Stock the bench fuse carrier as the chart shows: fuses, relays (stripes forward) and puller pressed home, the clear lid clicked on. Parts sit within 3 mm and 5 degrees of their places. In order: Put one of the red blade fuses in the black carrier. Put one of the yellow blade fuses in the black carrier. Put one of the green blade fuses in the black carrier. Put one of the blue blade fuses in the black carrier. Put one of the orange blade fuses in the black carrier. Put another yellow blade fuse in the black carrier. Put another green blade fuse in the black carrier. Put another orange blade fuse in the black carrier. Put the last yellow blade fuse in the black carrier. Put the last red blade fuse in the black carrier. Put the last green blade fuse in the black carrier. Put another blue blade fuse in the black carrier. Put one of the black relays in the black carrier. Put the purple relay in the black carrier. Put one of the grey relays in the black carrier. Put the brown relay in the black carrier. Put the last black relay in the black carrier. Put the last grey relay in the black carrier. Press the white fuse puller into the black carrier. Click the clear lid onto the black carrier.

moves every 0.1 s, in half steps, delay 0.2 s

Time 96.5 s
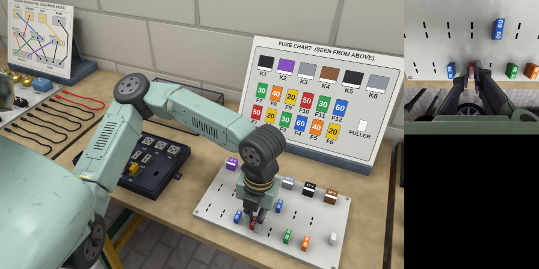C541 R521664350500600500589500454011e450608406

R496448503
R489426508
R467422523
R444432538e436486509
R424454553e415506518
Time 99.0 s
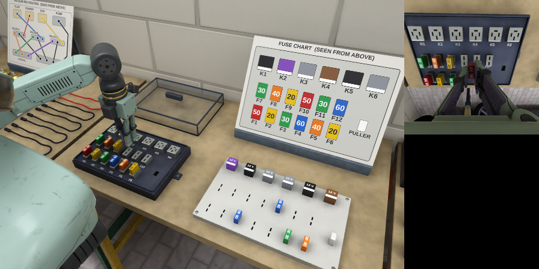C541 R433647412500600499589499454011e354607374

R499516502
R500508500
hold
hold
hold
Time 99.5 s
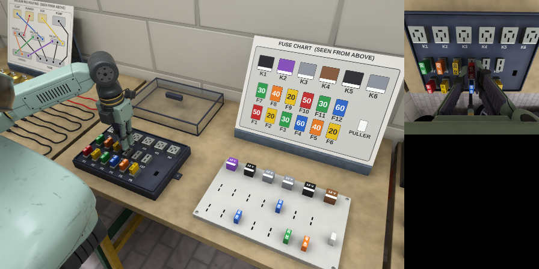C541 R430653414500600500589500454011e352610373

R502504501
R503508499
R501512498
R500514500
R500518500
R500524500
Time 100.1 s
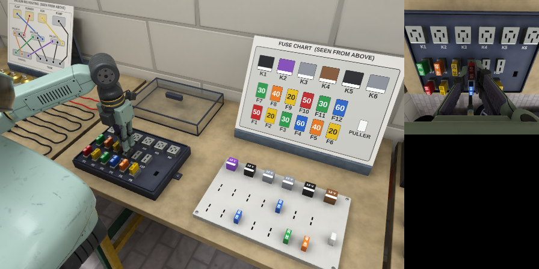C541 R431654414500600500589500454011e352611373

R500526500
R500526500
R502522501
hold
R502510501
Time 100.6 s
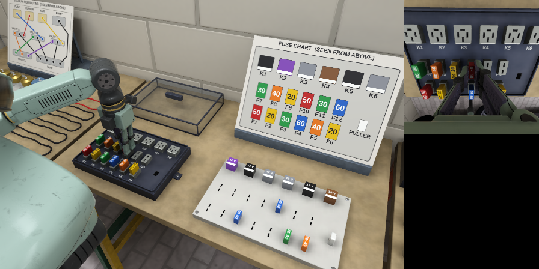C541 R430657414500600500589500454011e352612373

R500502500
hold
R500500500
hold
hold
R502500501500500500515
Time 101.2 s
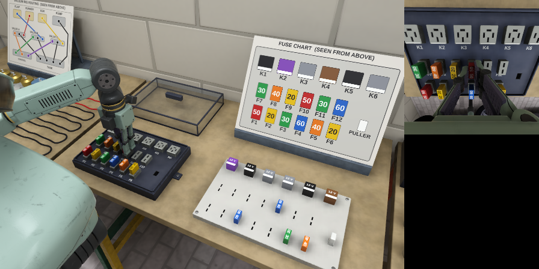C541 R430657414500600500589500454011e352612373

hold
hold
hold
hold
hold
hold
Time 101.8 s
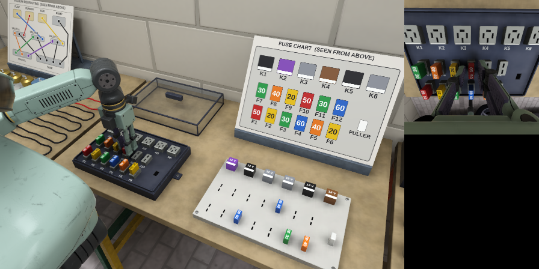C541 R431657414500600500589500454026e352612373

hold
R500488500
R501474498
R511458492
R525450484
R552460466
R577476448
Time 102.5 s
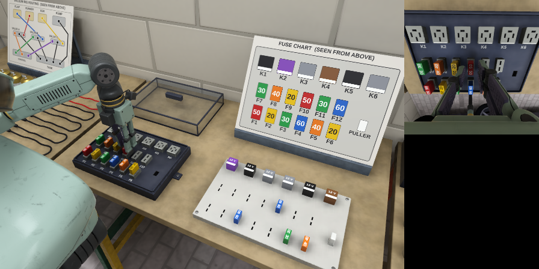C541 R431653414500600500589500454026e353609373

R591488440
R595494437
R597500436e566478555
R595502437e574498569
R594500439e584512576
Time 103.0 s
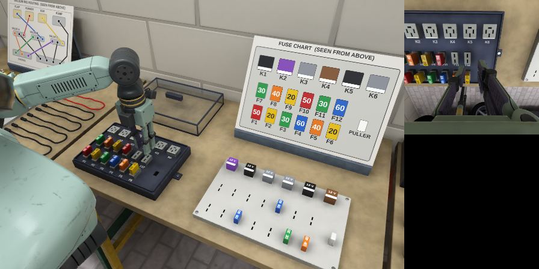C541 R451646401499600500589501454026e364599381

R597500436e597504570
R597502436e604504564
R595500437e610498554
R596500435e620506551
R597500436e625502537
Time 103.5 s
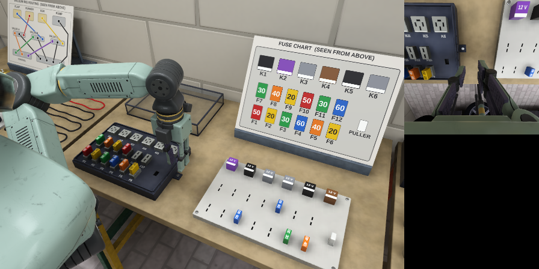C541 R475646384500600501589501454026e387598398

R597502436e631510531
R594500439e626500515
R595500437e627506509
R596500438e627510500
R596502438e621502485
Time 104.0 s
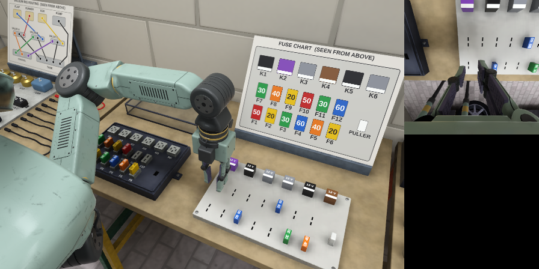C541 R500646367499600500589501454026e421598407

R594502439e610490472
R594504439e611506471
R593514441e614526470
R578530451e592530472
R565542460
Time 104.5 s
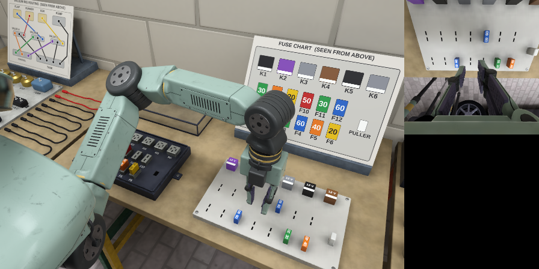C541 R525646350500600500589500454026e453599402

R541546474
R521544491
R507530499
R501516503500500500500
R499506502
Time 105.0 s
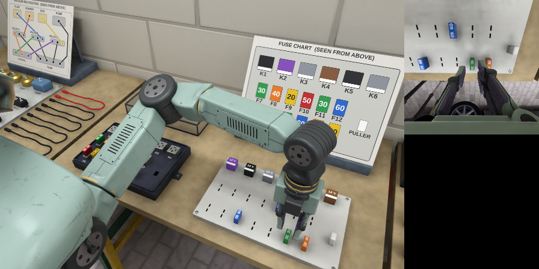C541 R539656341500600500589500454026e469605396

hold
hold
R500512500
R500524500
R500528500
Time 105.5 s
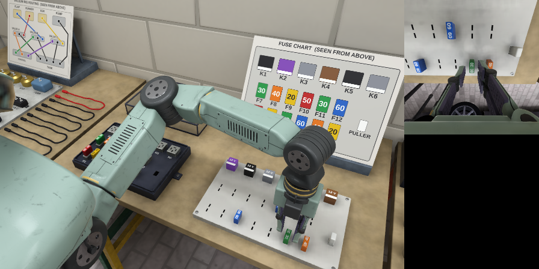C541 R540658341500600500589500454026e469606397

R500526500500500500474
R500518500
R500510500
hold
hold
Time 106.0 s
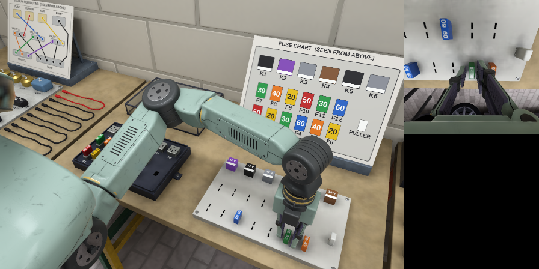C541 R540664341500600500589500454022e470608397

hold
hold
hold
R500488500
R500472500
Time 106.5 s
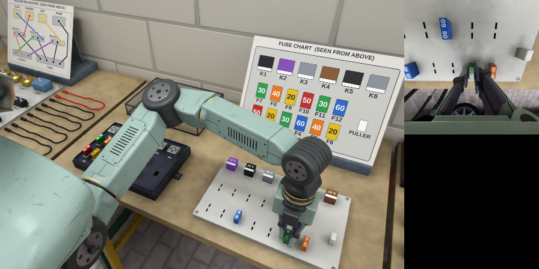C541 R540664341500600500589500454011e470608398

R496448503
R489428508
R467422523
R444432538e440480523
R423452552
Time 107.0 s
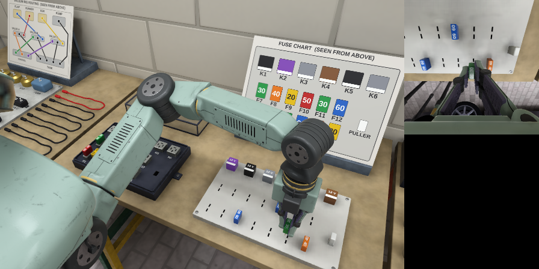C541 R538652342500600500589500454011e468604397

R415474557
R412490559
R407498564e397520536
R405502563499500502500e395528530
R409502560e399530523
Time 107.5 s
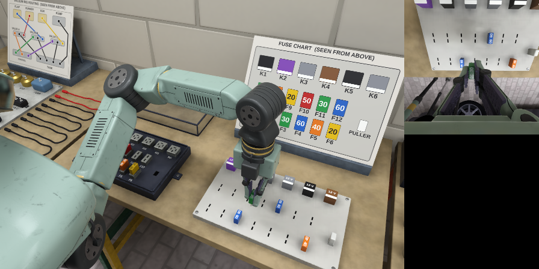C541 R517643356501600500589500454011e447601405

R408502562e390524514
R408502562e379502497
R409502560e376496486
R408500562e371492474
R408500562e378500469
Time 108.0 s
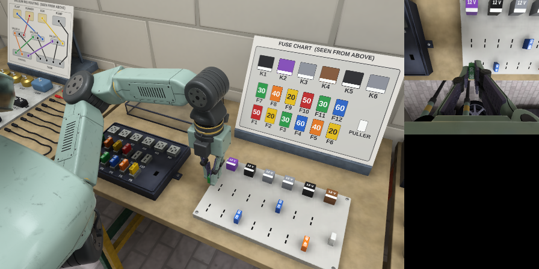C541 R493643373500600500589500454011e418607410

R408500562e382496458
R411500561e391502453
R411500561e397496443
R411500561e404502442
R408500562e410496434
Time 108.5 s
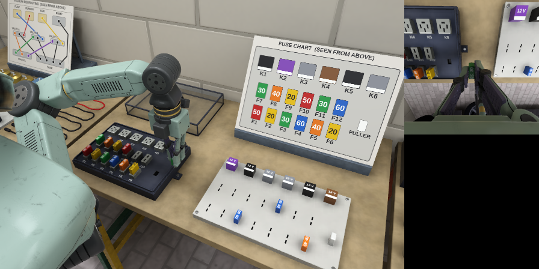C541 R470643389500600500589500454011e386606401

R408504562e420504437
R411510561e429496433
R423520552e443506445
R436528543e455514458
R457536529e470510471
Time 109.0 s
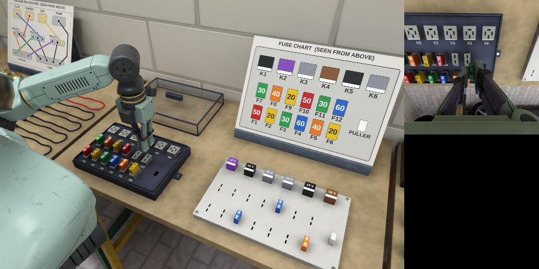C541 R446645405500600500589500454011e363607385

R477536517e482492474
R493526505e491490484
R499514502501500498500e495498493
R500506500
hold
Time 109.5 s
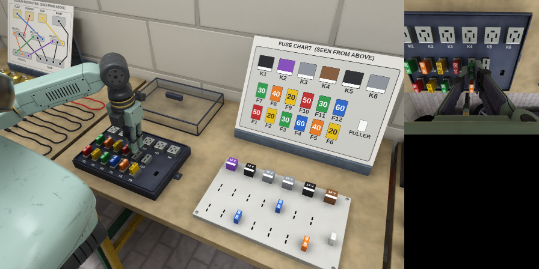C541 R438652410500600500589500454011e356607377

hold
hold
R500504500
R500508500
R500512500
R500514500
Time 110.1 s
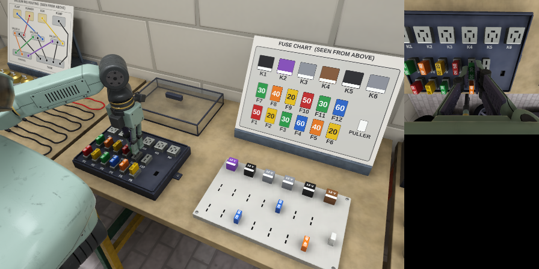C541 R438653410500600500589500454011e356608377

R500518500
R500524500
R500526500
R500526500
R500520500
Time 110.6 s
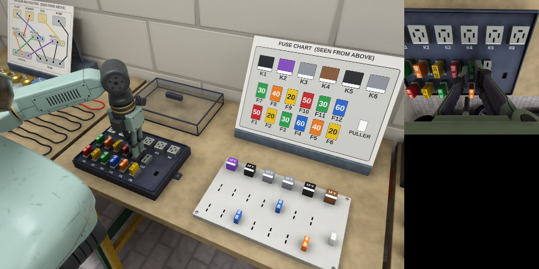C541 R438656410500600500589500454011e355609377

hold
R500510500
R500502500
hold
hold
R500500500500500500515
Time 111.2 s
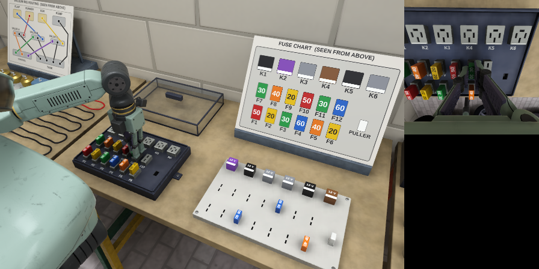C541 R438657410500600500589500454011e355610377

hold
hold
hold
hold
hold
hold
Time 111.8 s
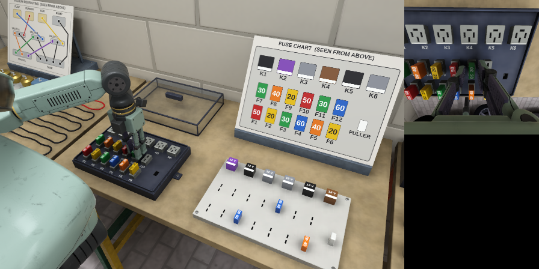C541 R438657410500600500589500454026e355610377

hold
R500488500
R503474499
R510458494
R522452484
R546460465
R570472449
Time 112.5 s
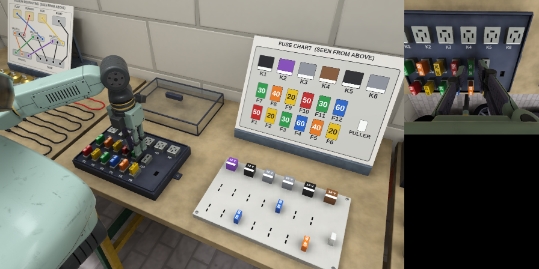C541 R439652410500600500589500454026e356607377

R585486439e554464538
R589494434e565488557
R590500433e573496564
R588500433e581506568
R589500434e591498562
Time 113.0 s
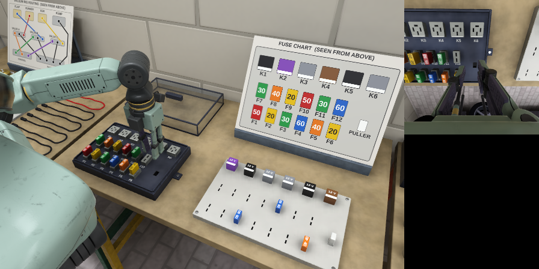C541 R455646398500600500589500454026e369599385

R588502436e600504560
R588500436e605496549
R587500435e616504546
R589500434e622498535
R589502434498500499500e626508531
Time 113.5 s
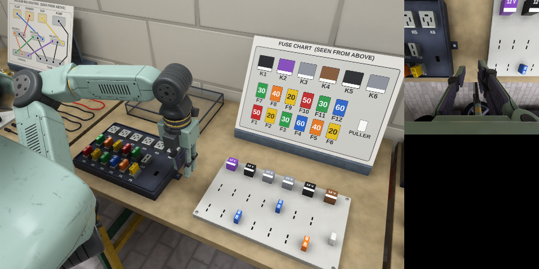C541 R480646379500600500589500454026e393598401

R588508436e623508520
R586516437e625524517
R571530447e604526508
R558540459
R534544475
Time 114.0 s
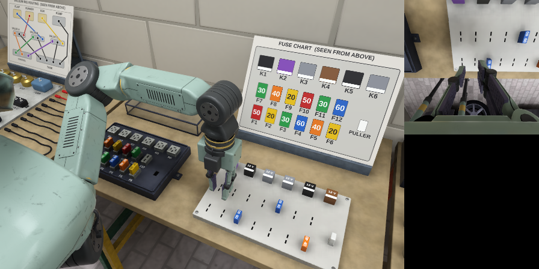C541 R503647362500600500589500454026e426600407

R516540488
R505530498
R501516503
R499506502500500500500
hold
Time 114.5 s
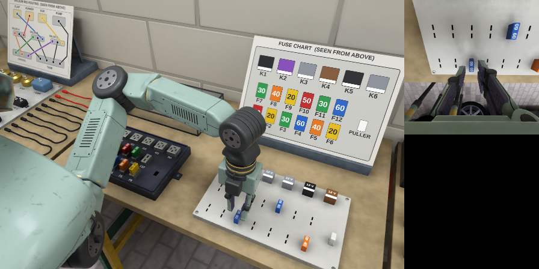C541 R512657355500600500589500454026e438603408

R500500500
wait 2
R500512500
R499522497
R499528497
R500526500500500500474
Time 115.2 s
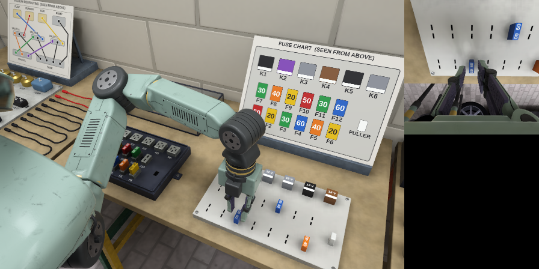C541 R512659355500600500589500454026e438604408

R500518500
R500510500
hold
hold
R500488500
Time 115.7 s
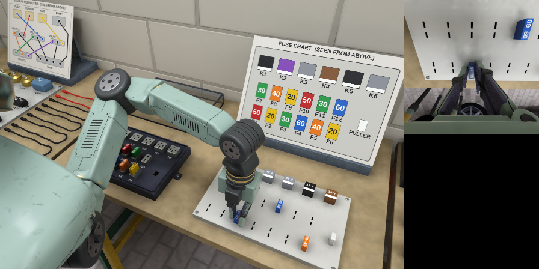C541 R512664355500600500589500454012e439606408

R499470502
R494442506
R484422512e479476493
R462422529e453484500
R439434547e423496504
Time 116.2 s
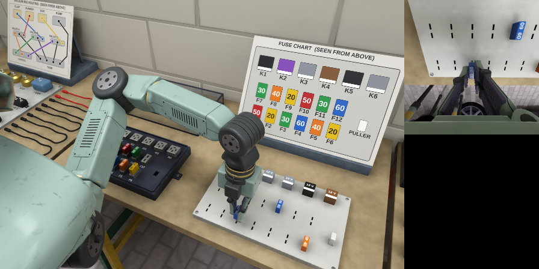C541 R511660355500600500589500454011e438603408

R420458561e401510506
R411478568e392526506
R409494569e389530500
R408500571e376512482
R408500571e376506470
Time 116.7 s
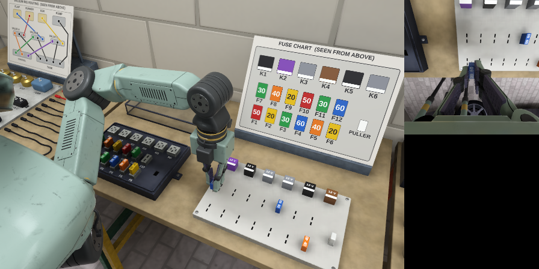C541 R497644366501600500589499454011e417604409

R406500570e376500457
R409502569e387506453
R408502571e392500443
R408504571e395494433
R409508569e410494431
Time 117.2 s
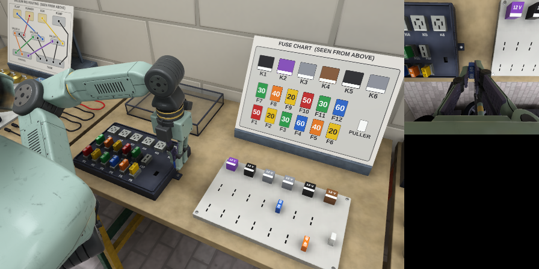C541 R471643386500600500589500454011e386607401

R420516561502500501500e428506444
R433528553e443504449
R454536535e462504464
R475536521
R492526507
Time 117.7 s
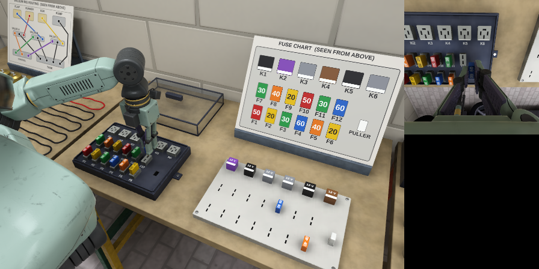C541 R450647403500600500589500454011e364607386

R499516502
R500508500
hold
hold
hold
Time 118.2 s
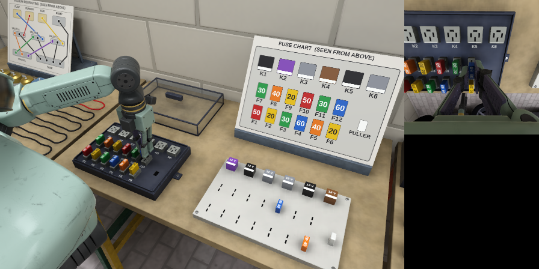C541 R446653406500600500589500454011e361609384

R501502498
R501506498
R500512500
R500514500
R498518499
R500522500
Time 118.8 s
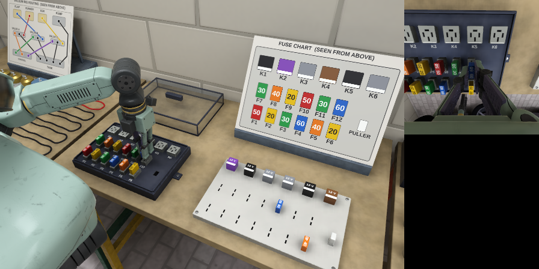C541 R447654406500600500589500454011e361610384

R500526500
R500526500
R500522500
R500518500
R500510500
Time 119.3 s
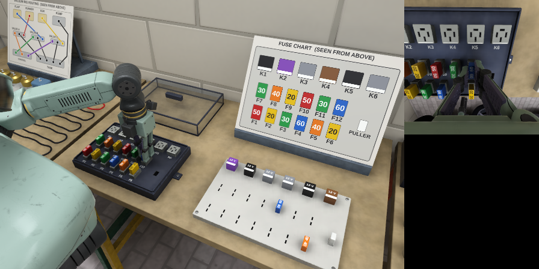C541 R446657406500600500589500454011e360611384

R500502500
R500500500
hold
hold
R500500500500500500515
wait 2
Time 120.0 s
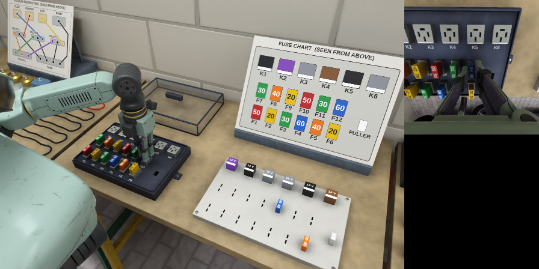C541 R446657406500600500589500454011e360611384

hold
hold
hold
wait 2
R500488500
R503476499
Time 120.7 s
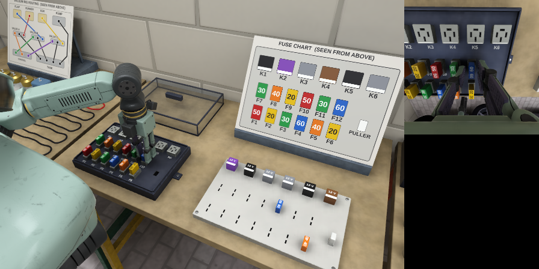C541 R446657406500600500589500454026e360611384

R510460498
R522452496500500500514
R554456492
R584472488
R603488485
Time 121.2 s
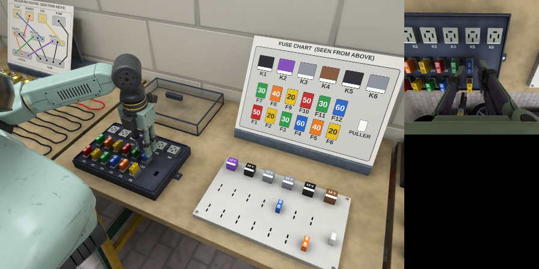C541 R449650406500600500589500454027e363607384

R608494485
R606498484e596492558
R608500485e601512561
R610502486e605506549
R605502486
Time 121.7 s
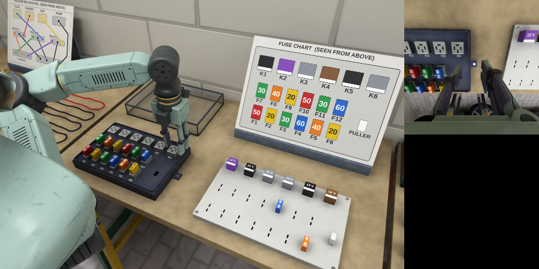C541 R471645402499600500589501454040e385598397

R609500483e606502531
R606502484e607520532
R605508486e606518522
R602514487
R591526487
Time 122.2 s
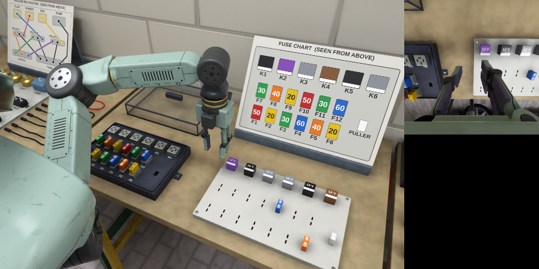C541 R502646397499600500589501454040e414600407

R571536490
R544540494
R523538499
R506526501
R500516500
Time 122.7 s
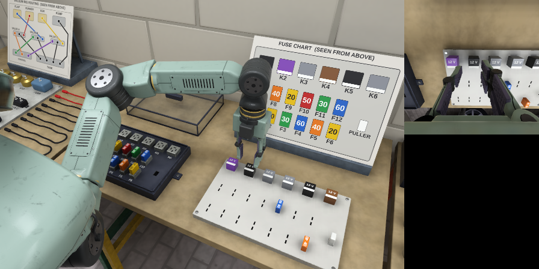C541 R523653394499600500589501454040e435603408

R499508502
R499504502
hold
hold
hold
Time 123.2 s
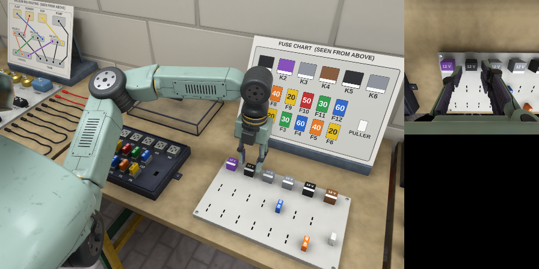C541 R524657394500600500589500454040e435604409

R500512500
R498524499
R498532499
R500528500500500500460
R500520500
R500510500
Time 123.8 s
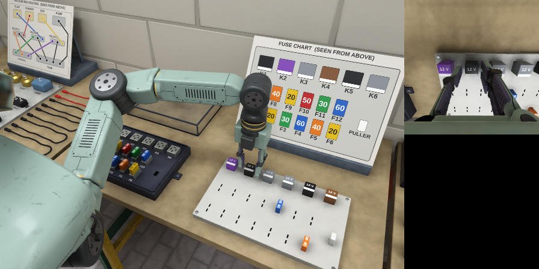C541 R523662394500600500589500454040e435606409

hold
hold
hold
hold
R500488500
